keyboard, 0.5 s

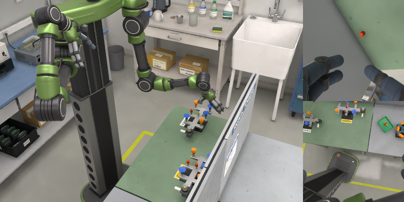R -299 680 1227, 39 92 -5, -25 5 -97, 126, tips 0 -75 146, 12 74 147, -12 74 147. L 365 1250 1536, 54 77 -32, -25 52 82, 28, tips 0 24 146, 12 -22 147, -12 -22 146. Base. Camera 2285, -2 61 80, 100 3 0

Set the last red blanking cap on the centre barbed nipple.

L> d31 f33 s21 i19 e30 j5
